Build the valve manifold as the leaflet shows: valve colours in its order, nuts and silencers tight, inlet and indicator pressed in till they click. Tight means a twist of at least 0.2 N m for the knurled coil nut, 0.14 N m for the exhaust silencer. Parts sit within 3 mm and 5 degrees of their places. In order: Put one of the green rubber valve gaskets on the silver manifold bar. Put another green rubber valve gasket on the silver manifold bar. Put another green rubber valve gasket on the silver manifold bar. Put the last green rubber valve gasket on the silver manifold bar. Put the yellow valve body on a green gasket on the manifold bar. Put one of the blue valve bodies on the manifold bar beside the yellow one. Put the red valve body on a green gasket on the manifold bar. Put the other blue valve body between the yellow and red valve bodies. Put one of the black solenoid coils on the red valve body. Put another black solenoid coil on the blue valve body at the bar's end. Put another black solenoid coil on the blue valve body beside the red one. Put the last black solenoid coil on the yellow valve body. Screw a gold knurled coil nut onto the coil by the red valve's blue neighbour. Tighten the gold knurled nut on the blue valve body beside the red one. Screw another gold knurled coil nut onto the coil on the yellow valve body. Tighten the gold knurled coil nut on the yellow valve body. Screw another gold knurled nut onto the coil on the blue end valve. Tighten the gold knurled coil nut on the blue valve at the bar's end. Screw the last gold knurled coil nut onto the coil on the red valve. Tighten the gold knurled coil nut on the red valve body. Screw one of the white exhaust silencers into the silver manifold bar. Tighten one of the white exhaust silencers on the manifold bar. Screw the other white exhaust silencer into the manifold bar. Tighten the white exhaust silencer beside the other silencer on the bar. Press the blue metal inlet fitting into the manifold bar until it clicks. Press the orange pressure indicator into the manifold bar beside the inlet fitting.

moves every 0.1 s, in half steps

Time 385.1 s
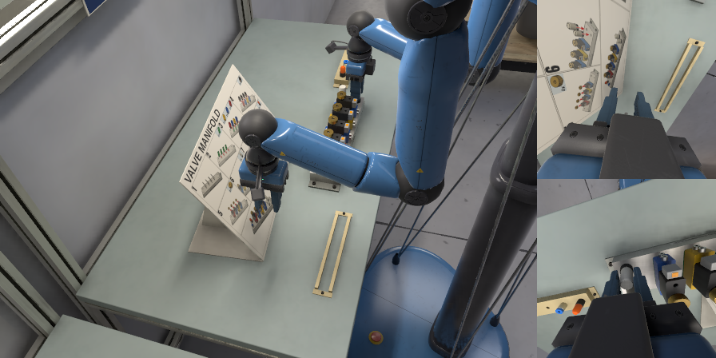C547 R546724534500600500463500407031e610671486 L480707415500600500596501473033e555671397

hold
hold
R500498500500474500500
R500498500500428500500
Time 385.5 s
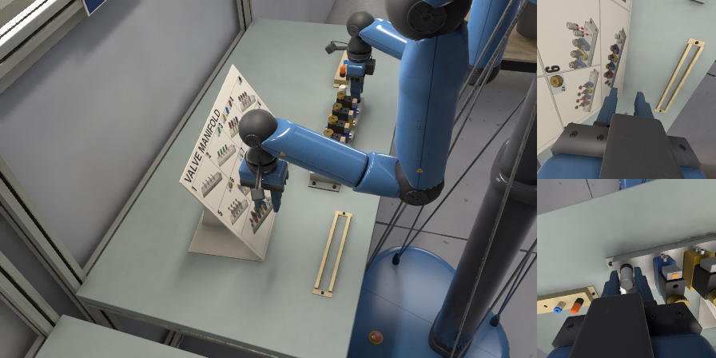C547 R546724534500600500471500404027e610671486 L480707415500600500596501473033e555671397

R500500500499396502500
R501500498499386502500
R503500500500386500500
R500500500500386500500
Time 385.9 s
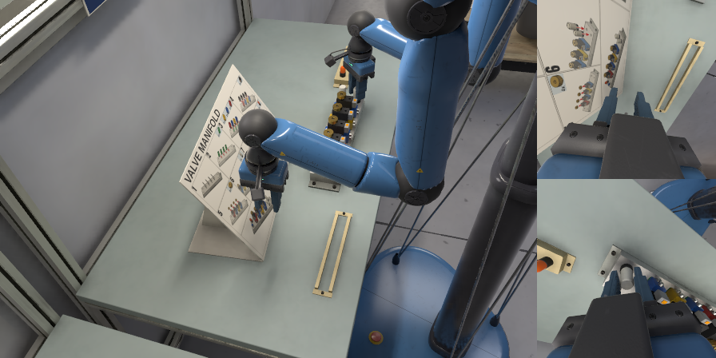C547 R546724534500600500550500414027e610671486 L480707415500600500596501473033e555671397

R500500500500386500500
R500498500500384500500
R500498500500384500500
R500500500500386500500
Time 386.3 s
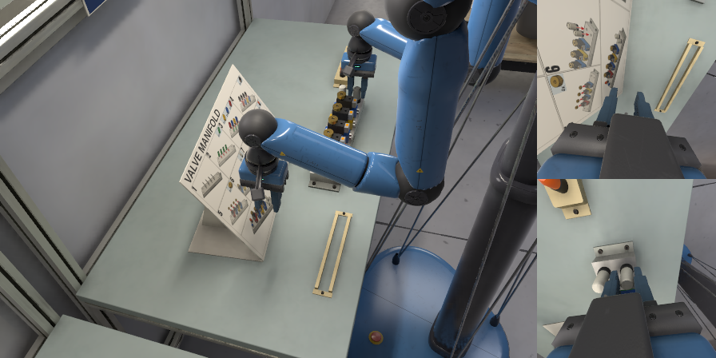C547 R546724534500600500599500483027e610671486 L480707415500600500596501473033e555671397

R500500500500386500500
R500500500500386500500
R500500500500412500500
R500500500500458500500
